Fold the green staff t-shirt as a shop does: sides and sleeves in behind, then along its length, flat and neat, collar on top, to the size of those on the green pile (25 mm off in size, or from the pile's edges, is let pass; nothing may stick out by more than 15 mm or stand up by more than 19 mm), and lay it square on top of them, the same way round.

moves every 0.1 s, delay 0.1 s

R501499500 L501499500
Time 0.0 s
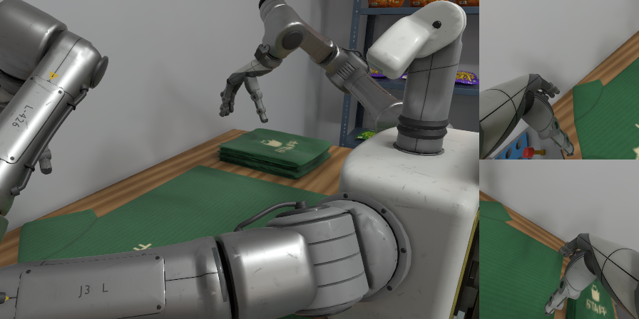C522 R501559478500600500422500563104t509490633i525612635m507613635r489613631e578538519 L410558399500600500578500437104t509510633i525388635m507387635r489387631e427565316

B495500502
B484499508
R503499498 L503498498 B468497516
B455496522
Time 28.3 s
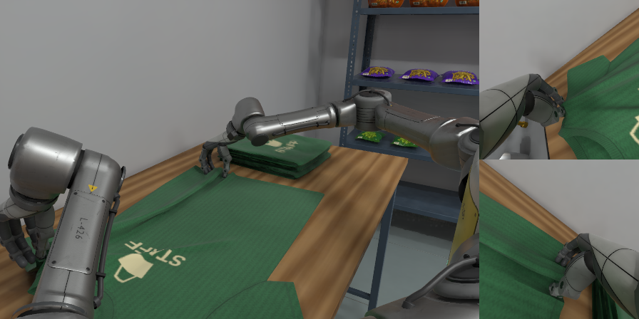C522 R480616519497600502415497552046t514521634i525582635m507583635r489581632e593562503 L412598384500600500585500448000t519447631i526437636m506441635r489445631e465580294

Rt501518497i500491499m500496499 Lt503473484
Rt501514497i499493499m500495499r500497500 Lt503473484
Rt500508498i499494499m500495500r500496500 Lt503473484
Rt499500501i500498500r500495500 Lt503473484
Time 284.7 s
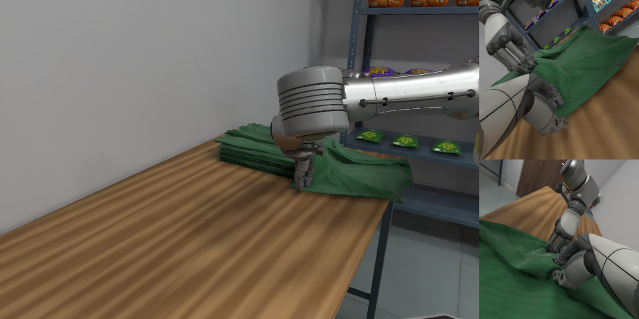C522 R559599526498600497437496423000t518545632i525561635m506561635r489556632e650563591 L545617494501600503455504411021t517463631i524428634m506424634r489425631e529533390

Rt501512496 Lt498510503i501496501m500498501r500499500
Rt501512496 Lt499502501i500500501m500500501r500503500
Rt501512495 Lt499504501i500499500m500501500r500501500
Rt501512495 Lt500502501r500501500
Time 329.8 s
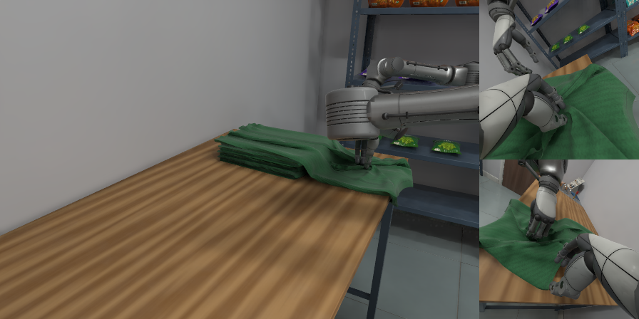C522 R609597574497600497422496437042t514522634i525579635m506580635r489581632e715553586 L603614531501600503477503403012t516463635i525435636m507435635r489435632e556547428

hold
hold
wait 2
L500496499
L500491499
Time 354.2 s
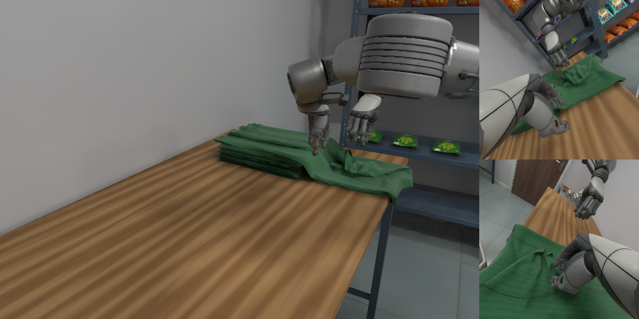C522 R600595535497600497426496433020t516533634i525569635m506569635r489568631e700558584 L552582483503600506460507408035t514475634i525424636m507424636r489423631e554514373

R505506515500512500500r500499500
R504504512501509500500t500503499i500499500
R503503508501506500500t500501500i500499500
R502501503
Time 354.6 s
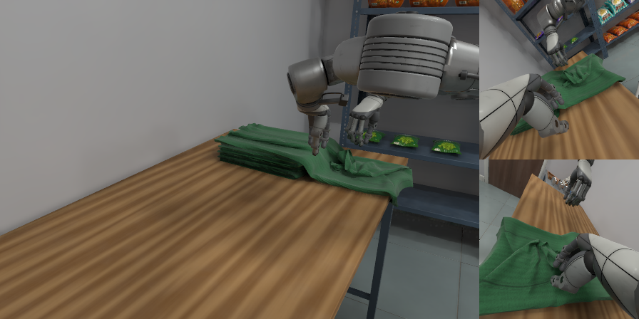C522 R602598542497600498416497447017t516535634i525567635m506569635r489567631e707559585 L552582483503600506460507408035t514475634i525424636m507424636r489423631e554514373

Rt500506498i499497499m500498499
Rt500499500i500499500m500499500
R501499500500501500500t499500500m500500501
Rt500504499i500498499m500499500
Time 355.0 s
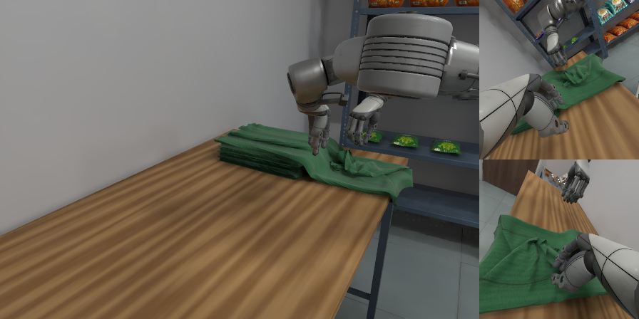C522 R602598543497600498414497449011t517538633i524565635m506567635r489567631e707559585 L552582483503600506460507408035t514475634i525424636m507424636r489423631e554514374

Rt501513497i499494498m500497499
R501500498t500498501i500501501m500498500
R501500496500502500500t499496501i500502501
R501500493500506500500t499500500i500499500m500498500r500499500
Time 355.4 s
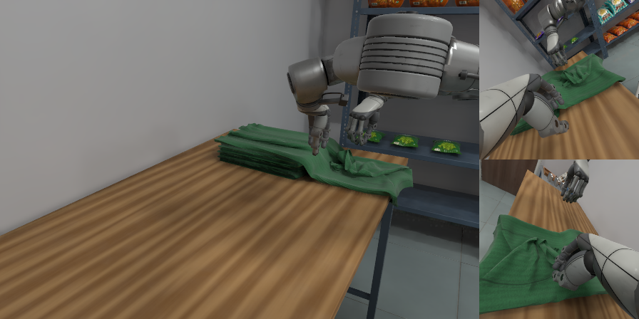C522 R602598543497600498414497449004t518544632i524562634m506566635r489567631e708560585 L552582483503600506460507408035t514475634i525424636m507424636r489423631e554514374

R500501490500510500500t499497501i500501500m500499500
R500503487500512500500i501501501m500499500r500498500
R500504485500513501500t499499500i500501500
R500505484501514501500t500499500i500500501
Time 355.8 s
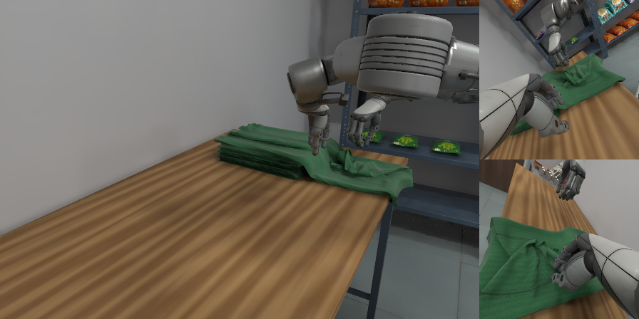C522 R602599539497600498408497461010t517538634i525564635m506565635r489565631e707563583 L552582483503600506460507408035t514475634i525424636m507424636r489423631e554514374

R500507486501513500500i500499500
R499507488500510500500t500499501
R500508491500507500500
R500509494500504500500
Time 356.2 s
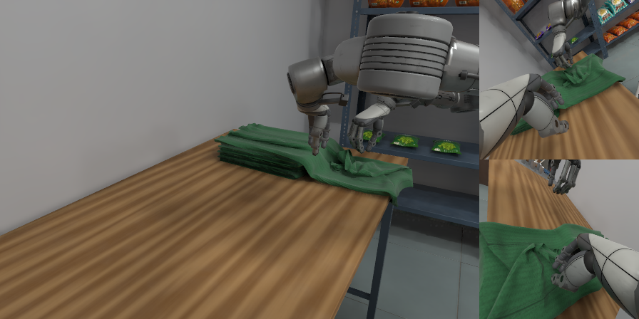C522 R602602534497600499403497478011t516537634i525564635m506564635r489564631e705570580 L552582483503600506460507408035t514475634i525424636m507424636r489423631e554514374

R499510496
R499512498
R499512499
R499511499
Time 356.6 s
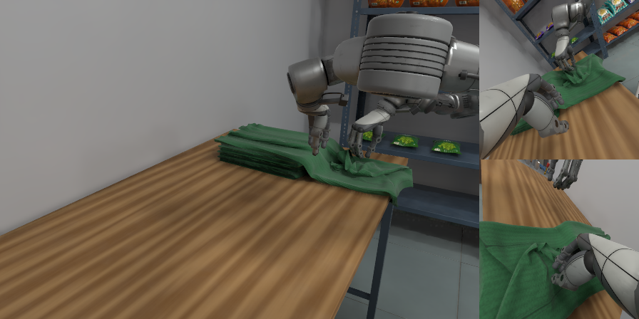C522 R601606532497600499402497481010t516537635i525563635m506564635r489564631e704575579 L552582483503600506460507408035t514475634i525424636m507424636r489423631e554514374

R499508500
R499506500
R500503500
hold
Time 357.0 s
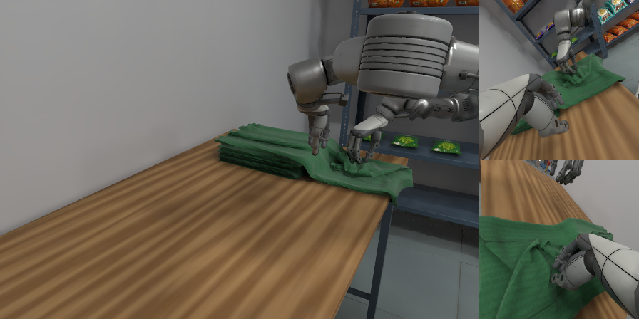C522 R600610532497600499402497481010t516537635i525563635m506564635r489564631e704577577 L552582483503600506460507408035t514475634i525424636m507424636r489423631e554514374

R501499500
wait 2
R499499500
R497499500
R495500499
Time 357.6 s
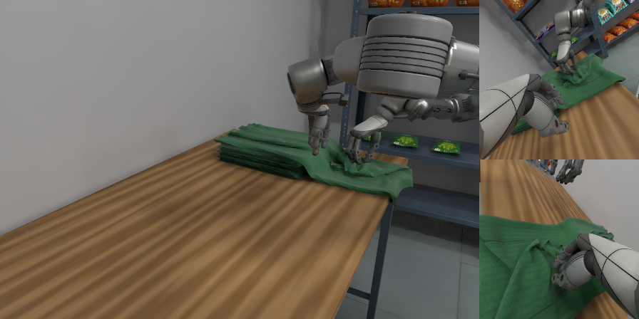C522 R600611532497600499402497481010t516537635i525563635m506564635r489564631e704577577 L552582483503600506460507408035t514475634i525424636m507424636r489423631e554514374

R493500499
R491499499
R490499499
R490500499
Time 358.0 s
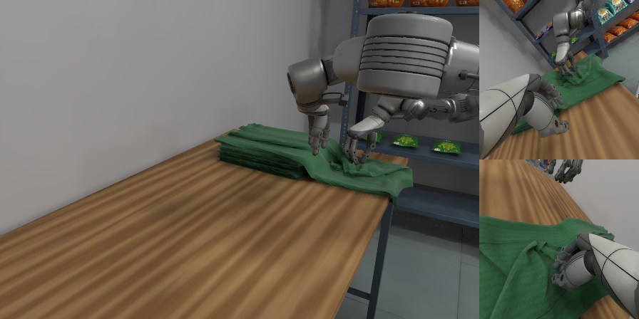C522 R597611532497600499402497481010t516537635i525563635m506564635r489564631e701577577 L552582483503600506460507408035t514475634i525424636m507424636r489423631e554514374

R490500498
R490499498
R490499499
R490499499
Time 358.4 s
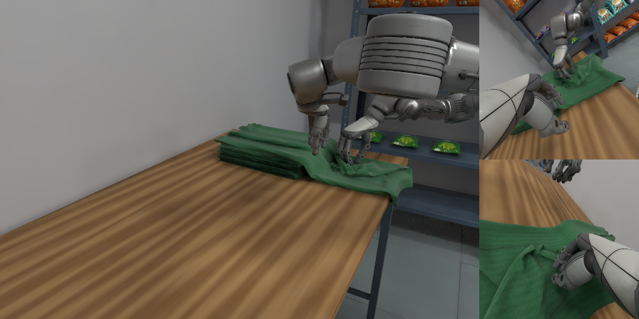C522 R592611532497600499402497481010t516537635i525563635m506564635r489564631e696578576 L552582483503600506460507408035t514475634i525424636m507424636r489423631e554514374

R490499498
R490499499
R490499499
R490499499
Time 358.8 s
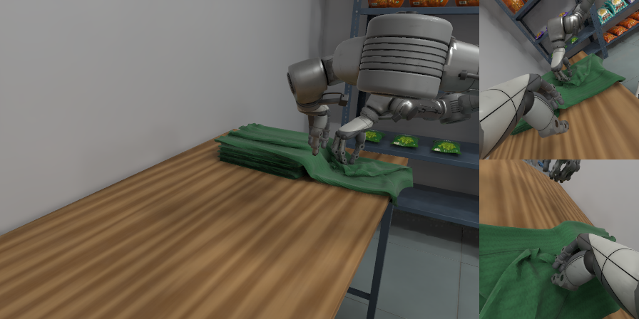C522 R588611531497600499402497481010t516537635i525563635m506564635r489564631e692578575 L552582483503600506460507408035t514475634i525424636m507424636r489423631e554514374

R490498498
R489498499
R489498499
R490499498
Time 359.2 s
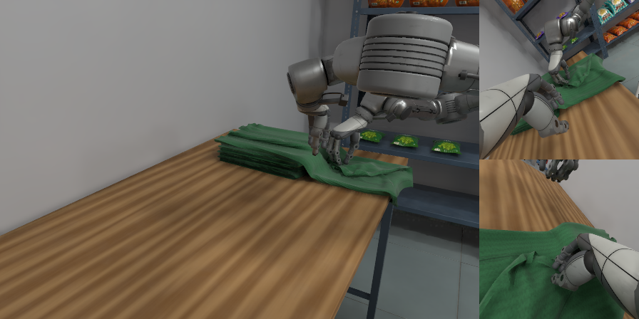C522 R583611531497600499402497481010t516537635i525563635m506564635r489564631e688578573 L552582483503600506460507408035t514475634i525424636m507424636r489423631e554514373

R490499498
R490498499
R490497499
R491498498
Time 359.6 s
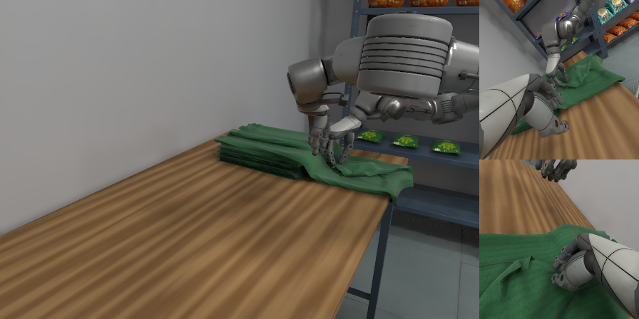C522 R578611530497600499402497481010t516537635i525563635m506564635r489564631e683577572 L552582483503600506460507408035t514475634i525424636m507424636r489423631e554514373

R493498499
R495498499
R496499499r499502501
Rr499503501
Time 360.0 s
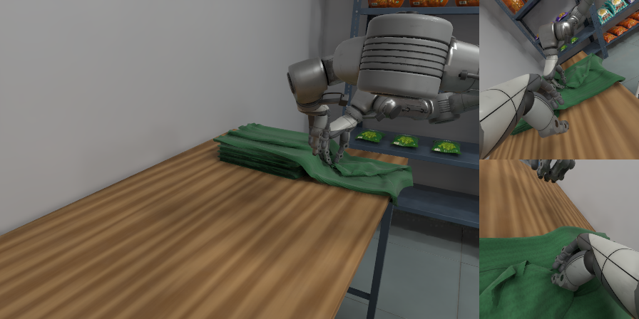C522 R575610530497600499402497481010t516537635i525563635m506564635r489562631e680577571 L552582483503600506460507408035t514475634i525424636m507424636r489423631e554514373

hold
Rr500504501
hold
hold
R500495500
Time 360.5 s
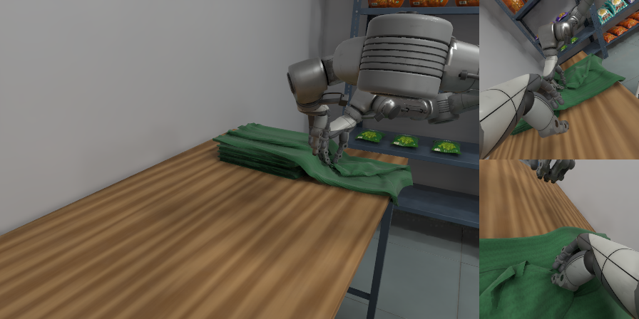C522 R574610530497600499402497481010t516537635i525563635m506564635r489564631e680577571 L552582483503600506460507408035t514475634i525424636m507424636r489423631e554514373

R500490500500499500500
R501484500500498500500r499503500
R503480500500496500500r500501500
R504478499500494500500r500499500
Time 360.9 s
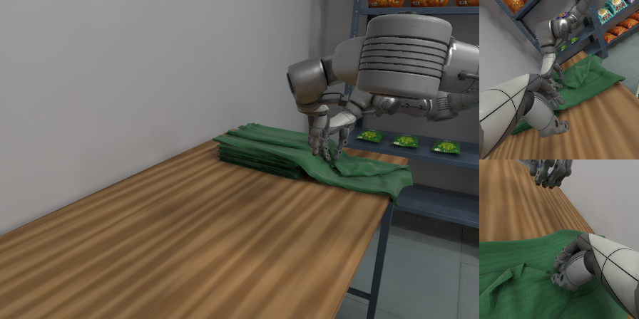C522 R574606530497600499402497479010t516537635i525563635m506564635r488567632e679575572 L552582483503600506460507408035t514475634i525424636m507424636r489423631e554514373

R505481499500493500500r500498500
R506489499500492500500
R508495499500491500500
R511498497500489500500
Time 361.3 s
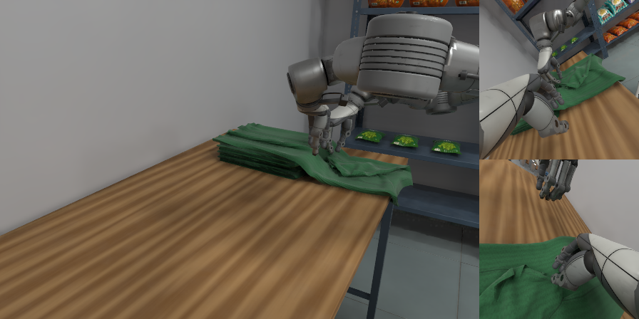C522 R576600529497600499405497469010t516537635i525563635m506564635r488565632e679570574 L552582483503600506460507408035t514475634i525424636m507424636r489423631e554514373

R515499496500488500500
R519500494500486500500
R522500494499485500500
R524500493499484500500
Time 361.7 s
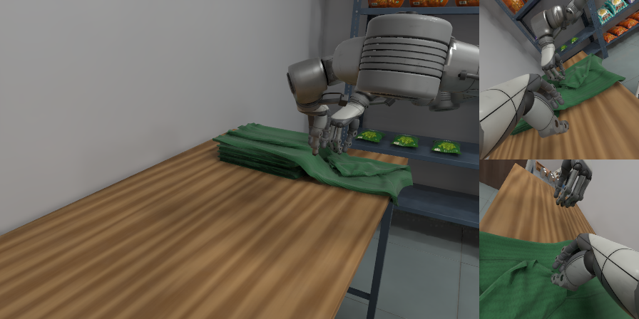C522 R582600528497600499412497452010t516537635i525563635m506564635r488565632e683567577 L552582483503600506460507408035t514475634i525424636m507424636r489423631e554514373

R526501492500483500500
R527501491500483500500
R525501492499485499500e510491506
R520501494499488499500
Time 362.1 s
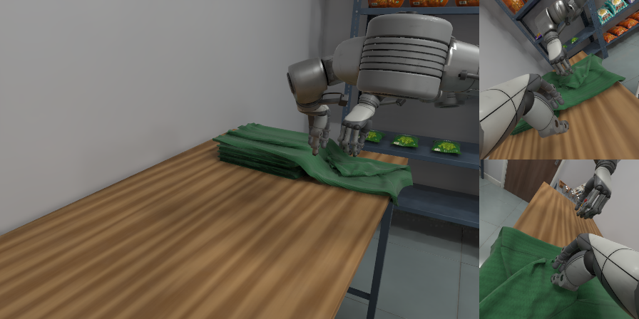C522 R592600524496600498426496433010t516537635i525563635m506564635r488565632e689565580 L552582483503600506460507408035t514475634i525424636m507424636r489423631e554514373

R514501496500491499500
R508500498
R503499499
hold
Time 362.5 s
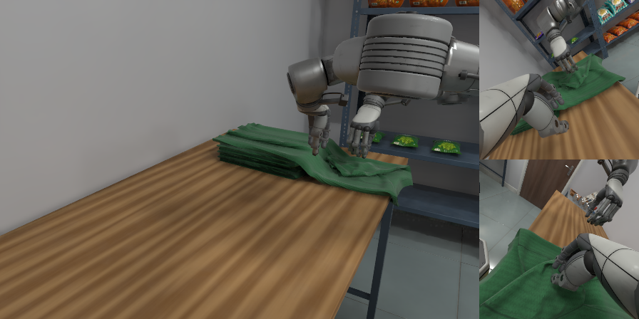C522 R597601523498600498434497425010t516537635i525563635m506564635r488565632e692563581 L552582483503600506460507408035t514475634i525424636m507424636r489423631e554514373

hold
R500500496
R500501491
R499503486
R498505482
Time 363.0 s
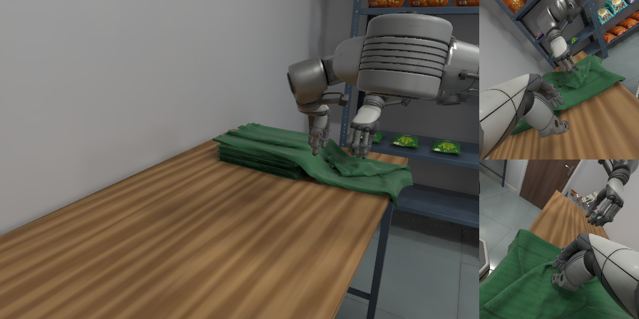C522 R597601521498600498434497425010t516537635i525563635m506564635r488565632e691563581 L552582483503600506460507408035t514475634i525424636m507424636r489423631e554514373

R497507480
R497509480
R498511483
R499512488
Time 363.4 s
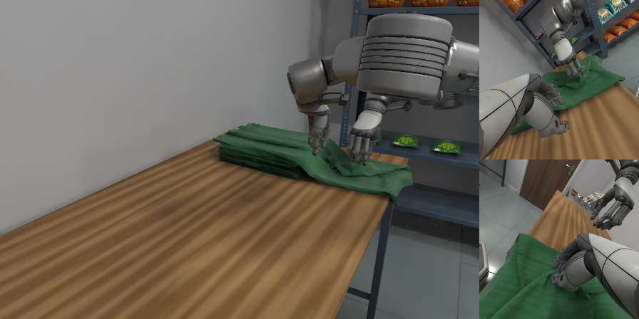C522 R595604514498600498433497425010t516537635i525563635m506564635r488565632e686567578 L552582483503600506460507408035t514475634i525424636m507424636r489423631e554514373

R500514493
R501515497
R501516499
R501515500
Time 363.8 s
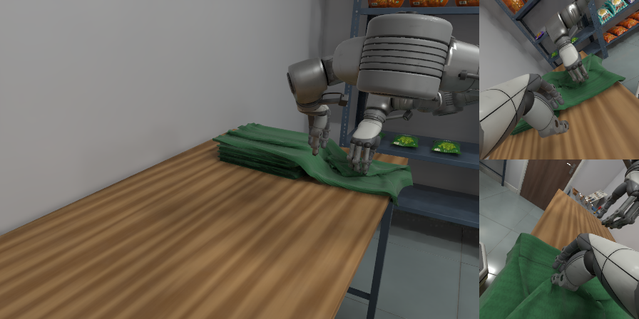C522 R595610510498600498433497425010t516537635i525563635m506564635r488565632e686571576 L552582483503600506460507408035t514475634i525424636m507424636r489423631e554514374

R501512500
R501508500
R501504500
R501503500
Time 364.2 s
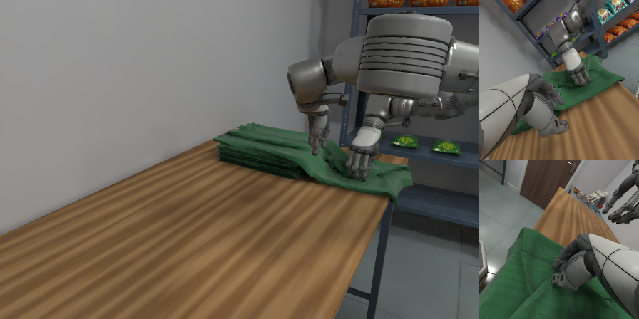C522 R595615510498600498434497425010t516537634i525563635m506564635r488565632e686574575 L552582483503600506460507408035t514475634i525424636m507424636r489423631e554514373

Rr501500500
hold
R501502500
R501498500
R501494500t500499500r500499499
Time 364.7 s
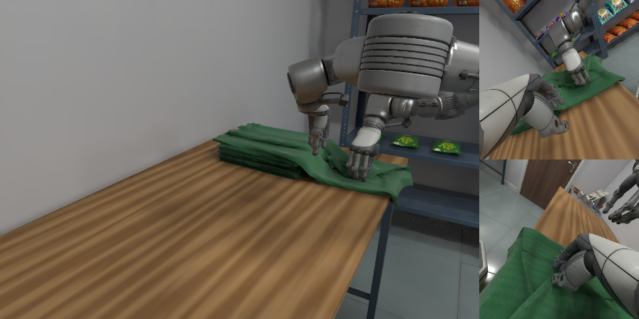C522 R595615510498600498433497425010t516538634i525563635m506564635r489565632e686574575 L552582483503600506460507408035t514475634i525424636m507424636r489423631e554514374

R501488500
R501484500
R501485499r500501501
R499489499
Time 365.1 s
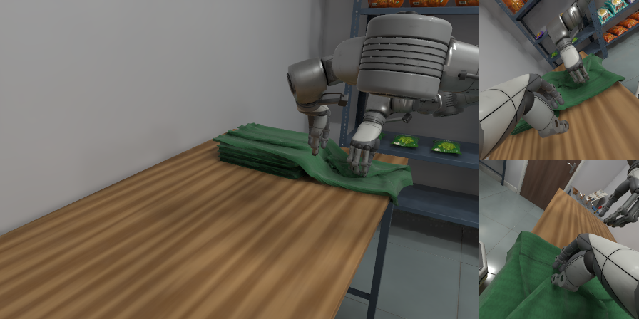C522 R595611510498600498433497425011t516537634i525563635m506564635r489564631e686572576 L552582483503600506460507408035t514475634i525424636m507424636r489423631e554514373

R491494501t500501500
R483497502
R479499503
R480500503
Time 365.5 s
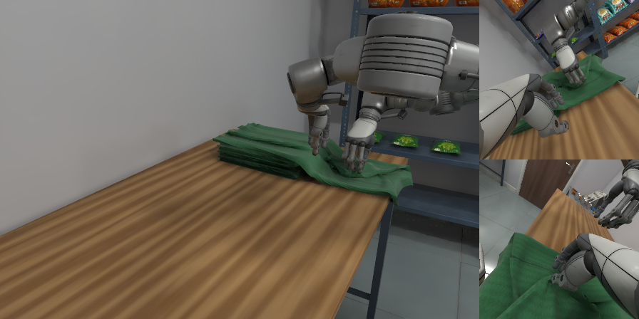C522 R590609511498600498434497425010t516537634i525563635m506564635r489565632e682570575 L552582483503600506460507408035t514475634i525424636m507424636r489423631e554514373

R488502501
R496506501
R500511500
R501514500
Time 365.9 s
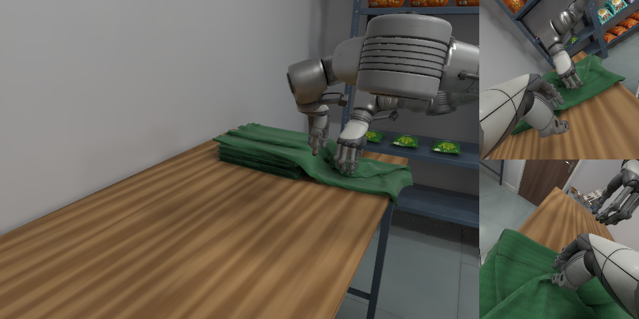C522 R585611511498600498434497425010t516538634i525563635m506564635r489565632e678570574 L552582483503600506460507408035t514475634i525424636m507424636r489423631e554514373

R501514500
R501510500
R502506500
R502504500t500499500
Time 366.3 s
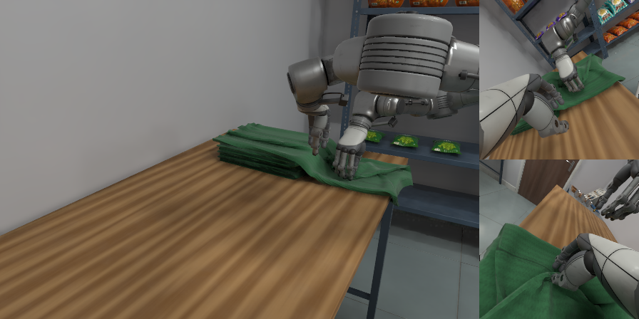C522 R585615511498600498433497425010t516538634i525563635m506564635r489565632e679573572 L552582482503600506460507408035t514475634i525424636m507424636r489423631e554514373

hold
hold
R501500500
R501495500
R501489500
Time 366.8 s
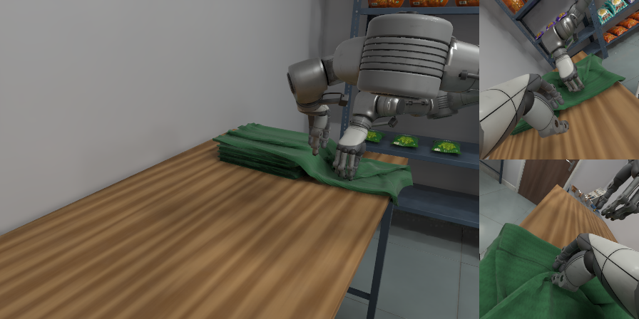C522 R585615511498600498433497425010t516538634i525563635m506564635r489565632e678573572 L552582483503600506460507408035t514475634i525424636m507424636r489423631e554514374

R502484500
R502484500
R501487500
R499492505
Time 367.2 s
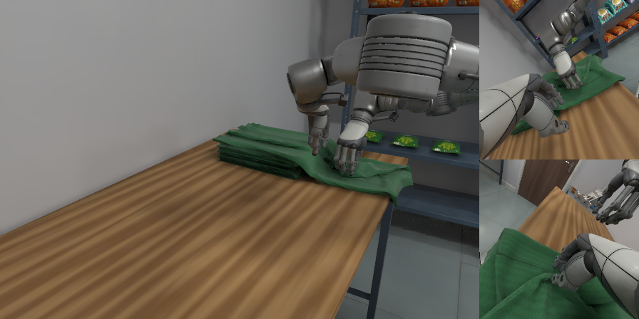C522 R585610511498600498434497425011t516537634i525563635m506564635r489565632e678570574 L552582483503600506460507408035t514475634i525424636m507424636r489423631e554514373

R497496511
R495499518
R494499522
R494499522
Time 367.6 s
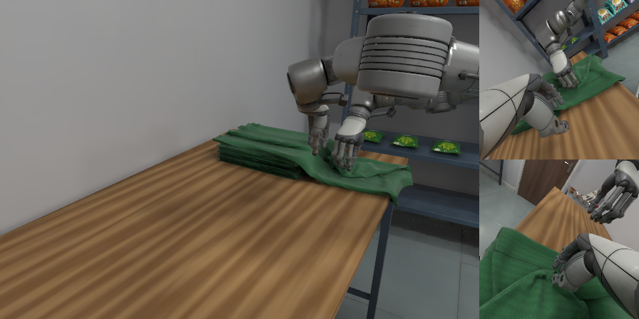C522 R584608516498600498434497425011t516537634i525563635m506564635r489565632e678568575 L552582483503600506460507408035t514475634i525424636m507424636r489423631e554514373

R495499518
R498503510
R500507503
R501512500
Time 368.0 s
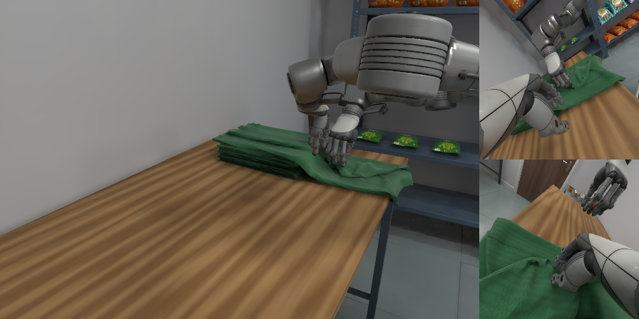C522 R581609523498600497433497425011t516537634i525563635m506564635r489565632e679567575 L552582483503600506460507408035t514475634i525424636m507424636r489423631e554514373

R501514499
R501513500
R502510500
R502506500
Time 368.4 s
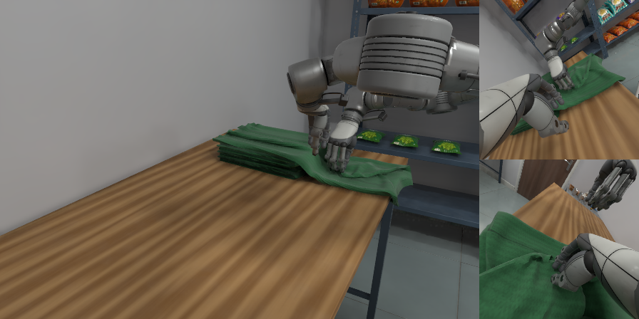C522 R581614523498600497434497425011t516537634i525563635m506564635r489565632e679569574 L552582483503600506460507408035t514475634i525424636m507424636r489423631e554514373

hold
hold
hold
R501498500
R501494500m500499500
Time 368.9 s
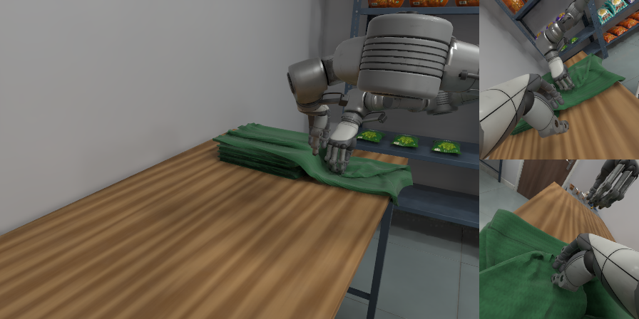C522 R581615523498600498433497425010t516538634i525563635m506564635r489565632e679570574 L552582483503600506460507408035t514475634i525424636m507424636r489423631e554514374

R501488500
R502483500
R502484500
R504489500m500501500
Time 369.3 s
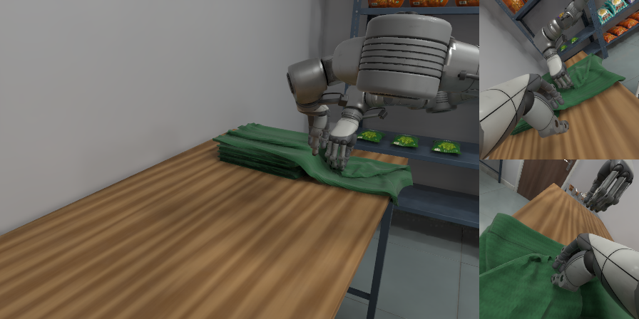C522 R581611523498600498433497425010t516537634i525563635m506563635r489565632e679568575 L552582483503600506460507408035t514475634i525424636m507424636r489423631e554514373

R511495502
R520498505
R524499507
R523500506
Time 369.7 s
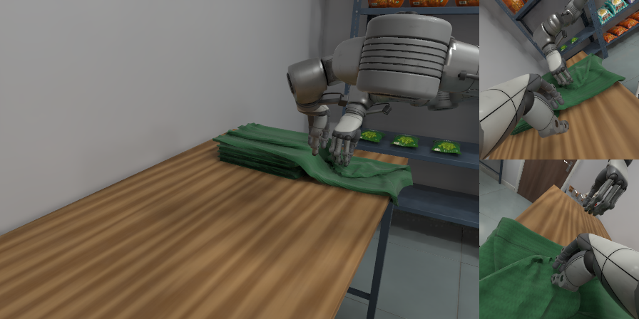C522 R585608524498600498433497425011t516537634i525563635m506564635r489565632e683566577 L552582483503600506460507408035t514475634i525424636m507424636r489423631e554514373

R516502504
R508506501
R502511500
R500515499500499500500
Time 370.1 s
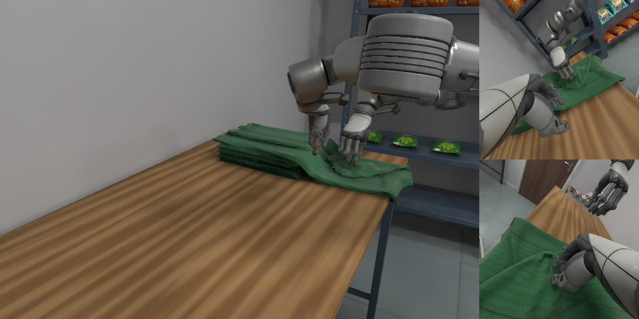C522 R592609526497600498433497425011t516537634i525563635m506564635r489565632e689567579 L552582483503600506460507408035t514475634i525424636m507424636r489423631e554514373

R501514500
R502511500
hold
R501503499
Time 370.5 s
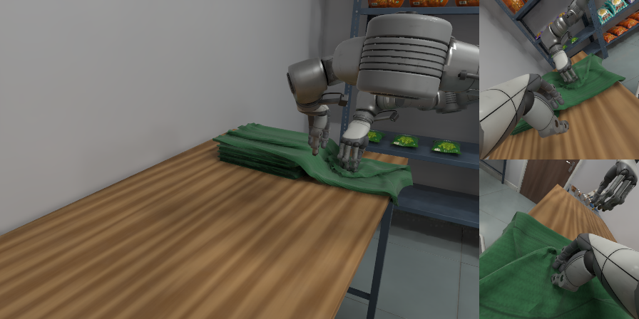C522 R592615526498600497434496425010t516538634i525563635m506564635r489565632e690570578 L552582483503600506460507408035t514475634i525424636m507424636r489423631e554514373

hold
Rm500499500r499499499
hold
R501502500
R501498500m500500501
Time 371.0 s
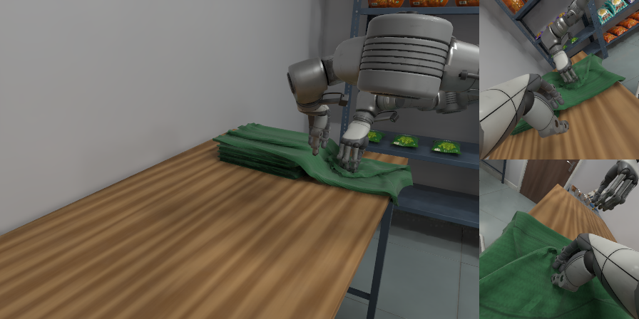C522 R592615526497600498434497425010t516538634i525563635m506564635r488564631e690570578 L552582483503600506460507408035t514475634i525424636m507424636r489423631e554514374

R501494500t500499501
R501488500r500501501
R502483500
R503485500
